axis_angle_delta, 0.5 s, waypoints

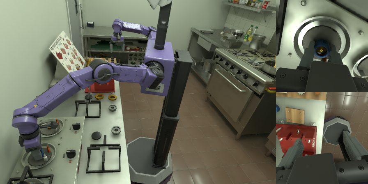R 386 -350 247, 0 0 -100, -87 -50 0, 94. L 532 608 90, 0 0 -100, 49 -87 0, 34. Base. Camera 99 1044 771, 4 -83 -55, -99 -11 9

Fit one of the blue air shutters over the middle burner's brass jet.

right position: 0.0 0.0 0.0
left position: 0.0 0.0 -0.1; rotation: 0.60 -0.79 -0.07 0.1; gripper: 5.4
